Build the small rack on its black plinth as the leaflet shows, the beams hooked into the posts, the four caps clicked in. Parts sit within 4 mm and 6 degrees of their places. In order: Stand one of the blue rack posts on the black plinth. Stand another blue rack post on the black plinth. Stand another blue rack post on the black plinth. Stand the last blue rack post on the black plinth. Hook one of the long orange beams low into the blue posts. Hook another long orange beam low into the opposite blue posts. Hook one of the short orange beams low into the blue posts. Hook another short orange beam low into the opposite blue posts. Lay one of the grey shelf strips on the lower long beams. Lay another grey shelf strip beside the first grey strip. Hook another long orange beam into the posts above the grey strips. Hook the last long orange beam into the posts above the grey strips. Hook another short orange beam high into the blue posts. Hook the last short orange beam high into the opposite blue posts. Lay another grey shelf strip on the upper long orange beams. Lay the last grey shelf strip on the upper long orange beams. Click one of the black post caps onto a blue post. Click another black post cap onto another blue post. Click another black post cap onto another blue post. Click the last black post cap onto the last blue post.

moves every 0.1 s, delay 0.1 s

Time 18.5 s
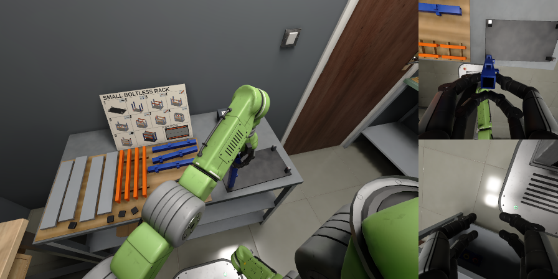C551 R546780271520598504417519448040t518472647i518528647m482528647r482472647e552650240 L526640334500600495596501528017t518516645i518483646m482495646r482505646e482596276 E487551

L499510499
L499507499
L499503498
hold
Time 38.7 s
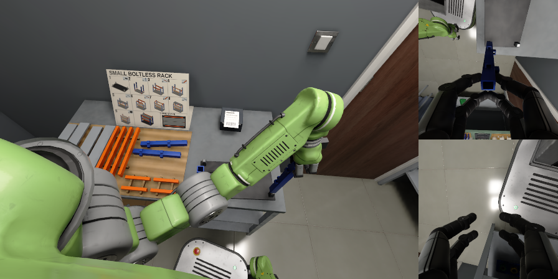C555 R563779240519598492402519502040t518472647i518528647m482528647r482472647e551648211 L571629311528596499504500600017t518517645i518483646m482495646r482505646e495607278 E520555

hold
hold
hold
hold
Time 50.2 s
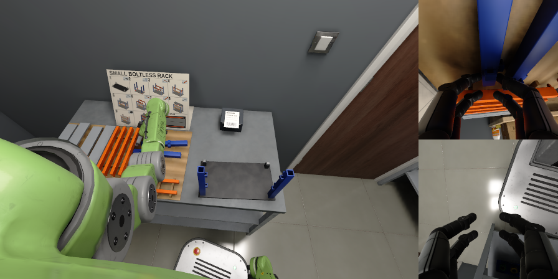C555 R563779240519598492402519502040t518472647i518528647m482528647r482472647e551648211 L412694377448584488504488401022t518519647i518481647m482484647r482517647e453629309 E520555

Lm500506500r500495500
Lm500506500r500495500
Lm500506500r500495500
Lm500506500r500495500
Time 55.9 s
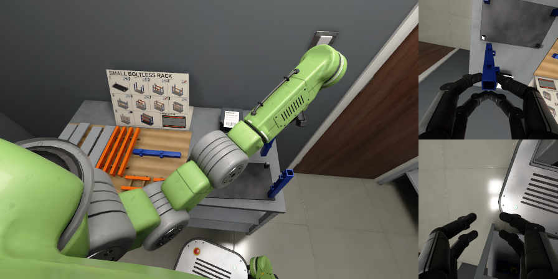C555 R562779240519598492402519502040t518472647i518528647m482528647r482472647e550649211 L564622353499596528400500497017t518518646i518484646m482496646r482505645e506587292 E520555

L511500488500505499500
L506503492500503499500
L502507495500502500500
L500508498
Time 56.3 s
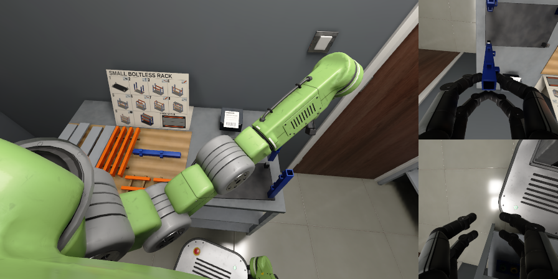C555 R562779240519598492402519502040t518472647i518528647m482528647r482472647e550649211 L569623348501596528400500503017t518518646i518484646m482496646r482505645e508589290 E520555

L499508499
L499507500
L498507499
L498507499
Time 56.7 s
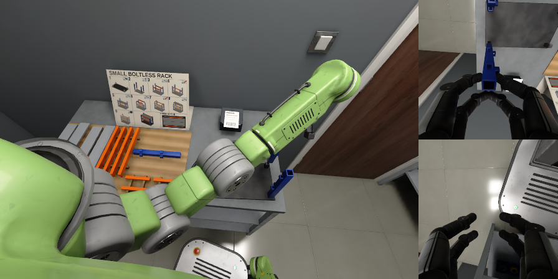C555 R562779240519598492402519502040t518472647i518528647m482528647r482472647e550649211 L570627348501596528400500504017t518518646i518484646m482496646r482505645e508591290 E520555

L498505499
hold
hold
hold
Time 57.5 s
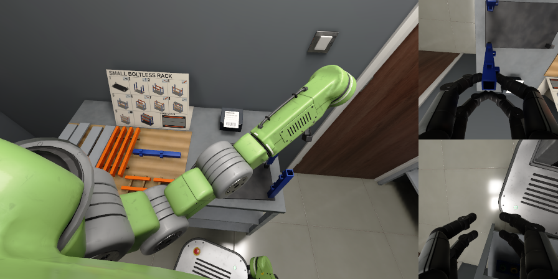C555 R562779240519598492402519502040t518472647i518528647m482528647r482472647e550649211 L570629348501596528400500504017t518518646i518484646m482496646r482505645e507592290 E520555

hold
hold
hold
hold
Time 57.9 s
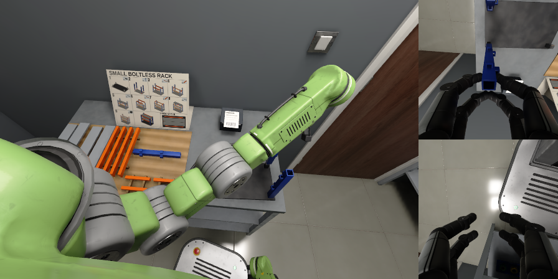C555 R562779240519598492402519502040t518472647i518528647m482528647r482472647e550649211 L569630348501596528400500504017t518518646i518484646m482496646r482505645e507592290 E520555

hold
hold
L498500499
L498502499
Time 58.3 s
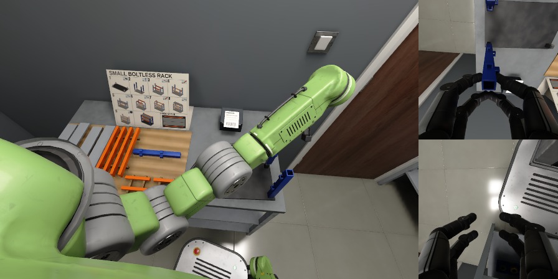C555 R562779240519598492402519502040t518472647i518528647m482528647r482472647e550649211 L569630348501596528400500504017t518518646i518484646m482496646r482505645e507593290 E520555

L498503500
L499504500500499499500
L499505499
L498506499
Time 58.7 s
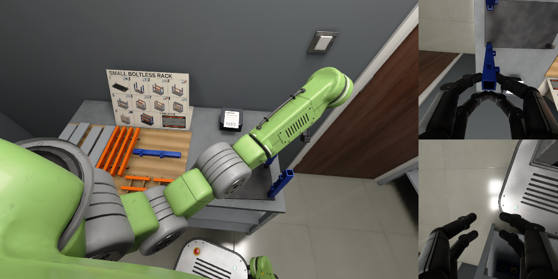C555 R562779240519598492402519502040t518472647i518528647m482528647r482472647e550649211 L569632349501596528400500503017t518518646i518484646m482496646r482505645e507594290 E520555

L498506499
L499505499
L499503499
hold
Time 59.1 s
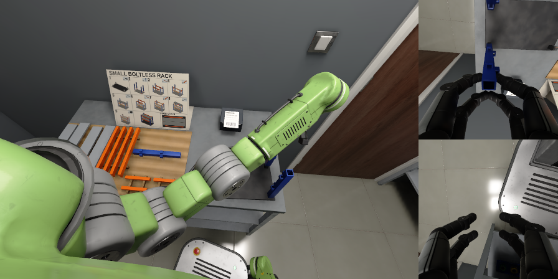C555 R562779240519598492402519502040t518472647i518528647m482528647r482472647e551649211 L569635348501596528400500503017t518518646i518484646m482496646r482505645e507596290 E520555

hold
hold
L498504499
L498511499
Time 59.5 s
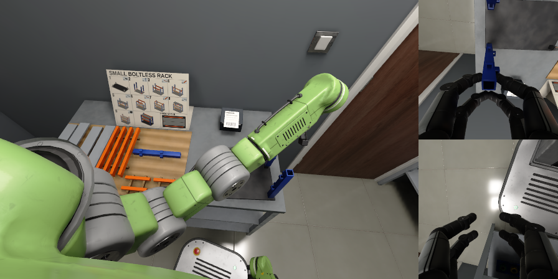C555 R562779240519598492402519502040t518472647i518528647m482528647r482472647e550649211 L569636348501596528400501503017t518518646i518484646m482496646r482505645e506597290 E520555

L499513499
L499512499
L498510499
L498507500
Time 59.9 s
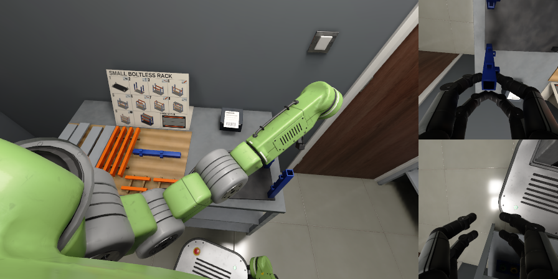C555 R562779240519598492402519502040t518472647i518528647m482528647r482472647e550649211 L569642348501596528400500503017t518518646i518484646m482496646r482505645e506600289 E520555

L499504499
hold
hold
hold
L498501500t500482493i500527487m500526485r500476486
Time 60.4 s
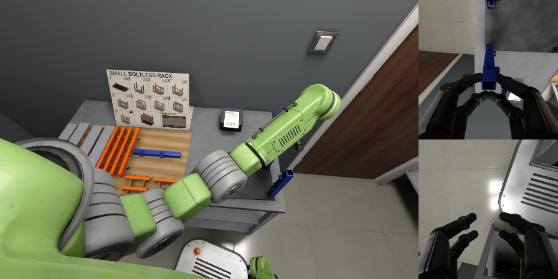C555 R563779240519598492402519502040t518472647i518528647m482528647r482472647e551649211 L569642349501596528400501503017t518518646i518484646m482496646r482505645e506601290 E520555

Lt500494498i500510497m500509496r500491496
Lt500501500i500500501m500499500r500501500
Lt500501500i500499500m500499500r500501500
Lt500501500i500498500m500498500r500501500
L499501499t500502499i500498499m500498499r500501499
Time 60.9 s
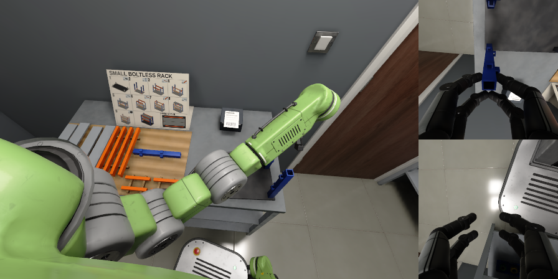C555 R563779240519598492402519502040t518472647i518528647m482528647r482472647e551649211 L569643349501596528400501503022t518520646i518482647m482494647r482508646e506601290 E520555

Lt500506500i500495500m500494500r500507500
Lt500510500i500492499m500485500r500516500
Lt500507501i500494500m500483501
Lt500503501i500497500m500487500r500511501
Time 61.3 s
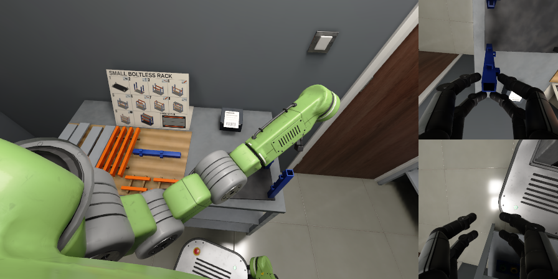C555 R562779240519598492402519502040t518472647i518528647m482528647r482472647e550649211 L569643348501596528400500503034t518527646i518477646m482485646r482517646e506601289 E520555

L498498500t500498500
L498492500t500496500
L499485499r500501500
Re500500499 L498477500r500501500e501483502
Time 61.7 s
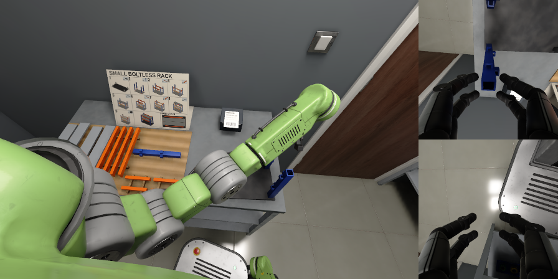C555 R562779240519598492402519502040t518472647i518528647m482528647r482472647e551649211 L569641349502596528400501503035t518526647i518475647m482476646r482524647e506599290 E520555

L494473503t500498500i500503500m500502500r500497500
L482479511499497501500t500497499i500504499m500504499r500495499
L469491520498495501500t500490497i500515495m500515496r500484495
L458501527497493501500t500499500i500502500m500502500r500498500
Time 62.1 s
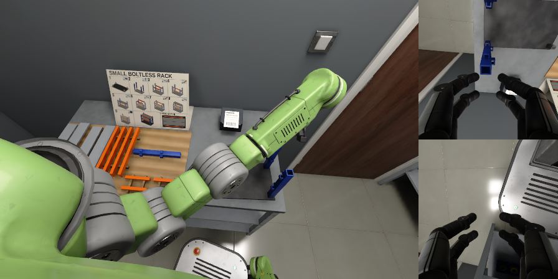C555 R562779240519598492402519502040t518472647i518528647m482528647r482472647e550649211 L564632352500596527400500500029t518523646i518478646m482478646r482521646e503594292 E520555

L451506529496492501500t500493498i500511497m500510497r500490497
L448508528496492501500t500503502i500494503m500494503r500507503
L448509525497492502500m500495502
L447510522497491502500i500493502r500508502e477504509
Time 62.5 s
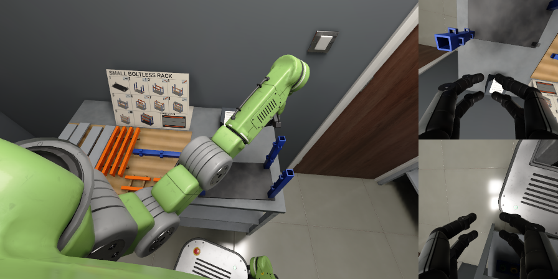C555 R563779240519598492402519502040t518472647i518528647m482528647r482472647e551649210 L543635364496598521401499489019t518519646i518484645m482483645r482516645e494596297 E520555

L448512519496492501500e477504508
L452513515497493501500m500499500e479505506
L457512512497494501500e482505505
L465510509497495500500e486505504
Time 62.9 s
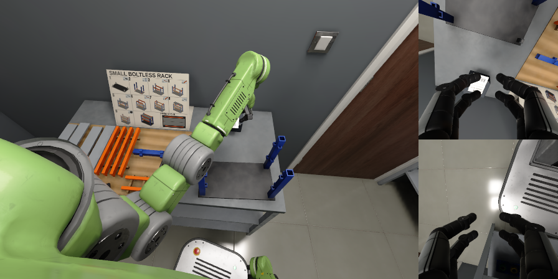C555 R563779240519598492402519502040t518472647i518528647m482528647r482472647e551649211 L522640372493598516403497478026t518521647i518479647m482479647r482522647e485599300 E520555

L472509506498496500500e489504503
L480507504499497501500e492503502
L486504502499498501500e495502502
L493502500e498501501
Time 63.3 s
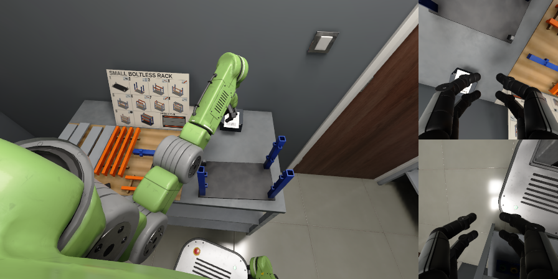C555 R563779240519598492402519502040t518472647i518528647m482528647r482472647e551649211 L511644375492599512404496473026t518521647i518479647m482479647r482522647e481600301 E520555

Le499500501
hold
hold
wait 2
L500499499
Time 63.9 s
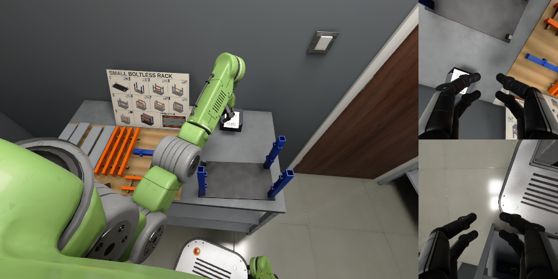C555 R563779240519598492402519502040t518472647i518528647m482528647r482472647e551649211 L510645375492599512404495472026t518521647i518479647m482479647r482522647e480600301 E520555

hold
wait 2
B498501505
B491503518
L499499499 B482506535
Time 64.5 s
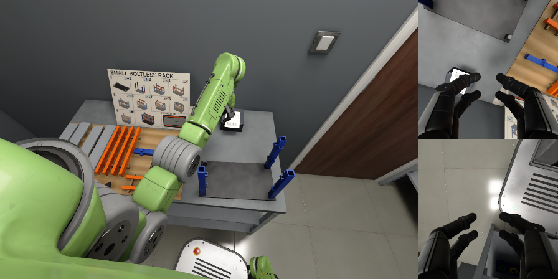C555 R562779239519598492402519502040t518472647i518528647m482528647r482472647e550648209 L509645375491599512404495472026t518521647i518479647m482479647r482522647e479600300 E520555

B475508550
B471510559
B471510559
B474508551
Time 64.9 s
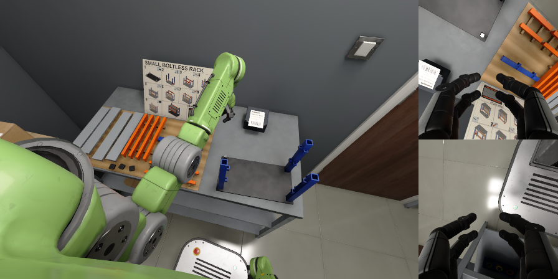C555 R563779240519598492402520502040t518472647i518528647m482528647r482472647e552649210 L510644375492599512404496472026t518521647i518479647m482479647r482522647e481600301 E520555

B482506537
B491503519
hold
hold
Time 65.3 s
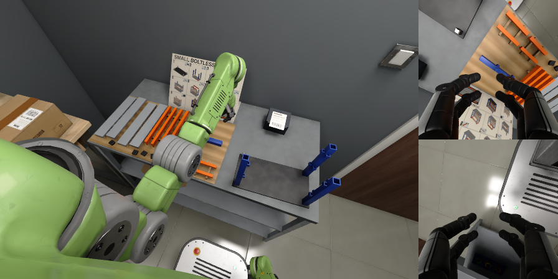C555 R563779240519598492402519502040t518472647i518528647m482528647r482472647e552649212 L511644376492599512404496472026t518521647i518479647m482479647r482522647e482600302 E520555

hold
hold
hold
hold
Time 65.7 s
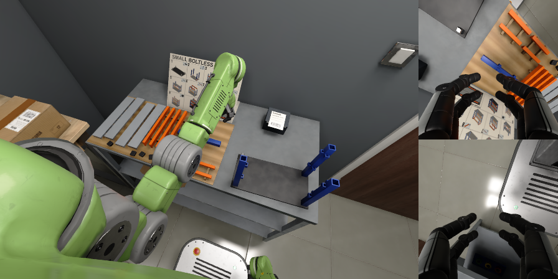C555 R563779239519598492402519502040t518472647i518528647m482528647r482472647e551649210 L510645375492599512404495472026t518521647i518479647m482479647r482522647e480600301 E520555

hold
hold
hold
L494504504500496499500
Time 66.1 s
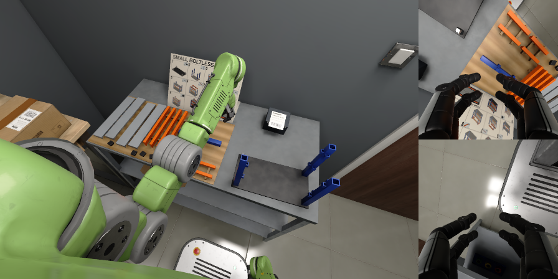C555 R563779240519598492402519502040t518472647i518528647m482528647r482472647e551649211 L510645375492599512404495472026t518521647i518479647m482479647r482522647e481600301 E520555

L485509507499491499500
L475516512499485498500
L467521518499480497500
L459527522498475496500
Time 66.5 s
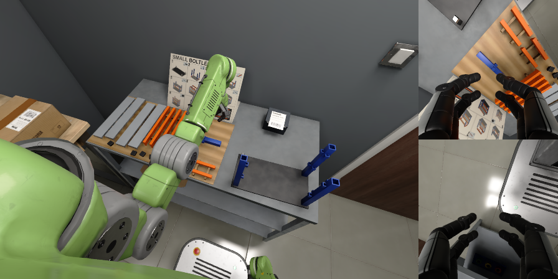C555 R563779240519598492402519502040t518472647i518528647m482528647r482472647e551649211 L500651381492599508412497453027t518521647i518479647m482479647r482522647e477604306 E520555

L453531524498471496500
L450532523499470496500
L450530519499471496500
L453526515499474496500e478505514
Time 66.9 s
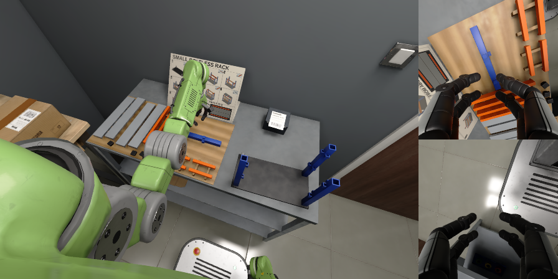C555 R563779240519598492402519502040t518472647i518528647m482528647r482472647e551649210 L480665390496600502441499420027t518521647i518478647m482479647r482522647e468609313 E520555

L459523512500478497500
L469521508500483498500
L478519505500488499500
L489516502500494500500
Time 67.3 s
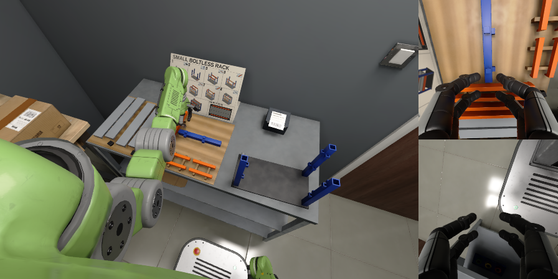C555 R563779240519598492402519502040t518472647i518528647m482528647r482472647e551649210 L466675395500600499464499407027t518521647i518478647m482479647r482522647e462610318 E520555

L497512500501498500500
L500506499
hold
hold
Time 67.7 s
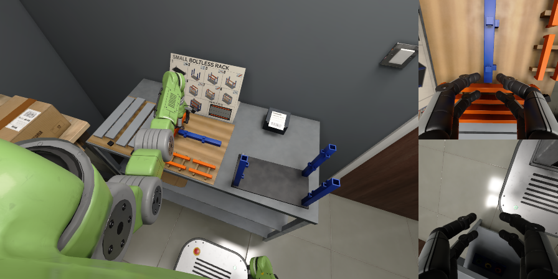C555 R563779240519598492402519502040t518472647i518528647m482528647r482472647e551649210 L465679395500600500466500406027t518521647i518478647m482479647r482522647e461612318 E520555

hold
hold
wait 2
L501506499
L500513499
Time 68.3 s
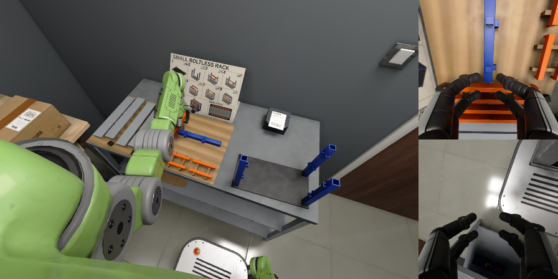C555 R563779240519598492402519502040t518472647i518528647m482528647r482472647e551649210 L465680395500600500466500406027t518521647i518478646m482479647r482522647e461612318 E520555

L500517499
L500518499
L500518499
L500516499
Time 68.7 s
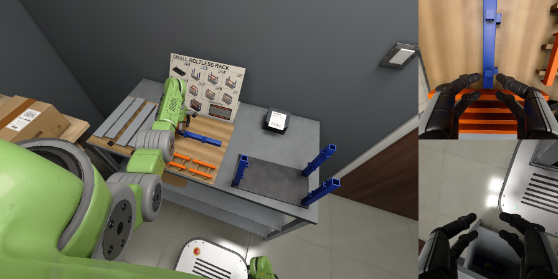C555 R563779240519598492402519502040t518472647i518528647m482528647r482472647e551649210 L465688395500600500466500406027t518521647i518478646m482479647r482522647e461614319 E520555

L500513499
L500509499
L500504499
hold
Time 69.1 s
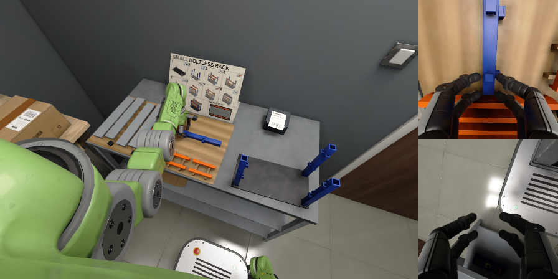C555 R563779240519598492402519502040t518472647i518528647m482528647r482472647e551649210 L465692395500600500466500406027t518521647i518478647m482479647r482522647e461615320 E520555

hold
hold
Lt500495500i500505500m500505500r500495500
hold
Lt500495500m500505500r500495500
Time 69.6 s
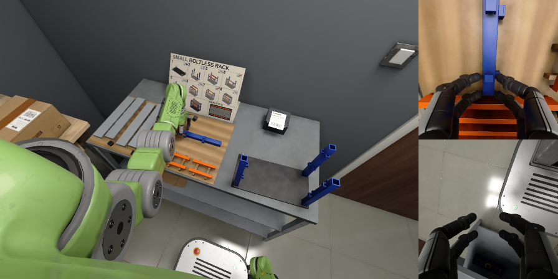C555 R563779240519598492402519502040t518472647i518528647m482528647r482472647e551649210 L465692395500600500466500406020t518518647i518481647m482482647r482519647e461615319 E520555

Lt500495500i500505500m500506500r500495500
Lt500495500i500505500m500505500r500495500
Lt500494500i500505500m500506500r500495500
Lt500499500i500505500m500506500r500495500
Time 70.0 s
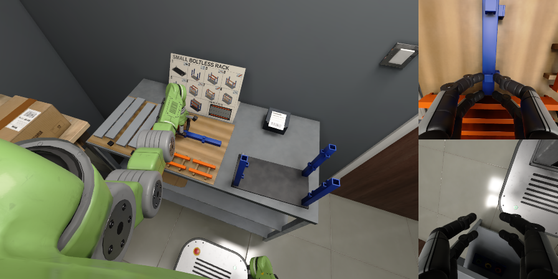C555 R563779240519598492402519502040t518472647i518528647m482528647r482472647e551649211 L465692396500600500466500406012t518514648i518486647m482486647r482514647e461615320 E520555

Lt500500499i500500499m500506500r500495500
Lt500494498i500505498m500505498r500495498
Lt500488495i500512494m500512494r500487494
Lt500483493i500519491m500519489r500480490
Lt500484493i500521491m500522489r500479490
Lt500484493
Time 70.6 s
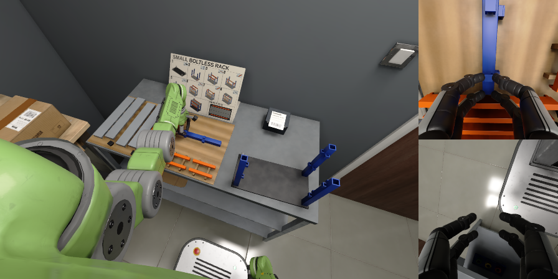C555 R563779240519598492402519502040t518472647i518528647m482528647r482472647e551649211 L465692396500600500466500406010t518513647i518487647m482487647r482513647e461615320 E520555

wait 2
L503499497
L507498496
L511498495
L514498494
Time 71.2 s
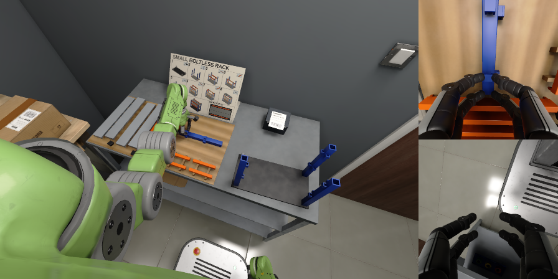C555 R563779240519598492402519502040t518472647i518528647m482528647r482472647e551649210 L468692394500600500466500406010t518512647i518486647m482487647r482513647e462616318 E520555

L515498494
L514498495
L510500495
L506501496m500522489
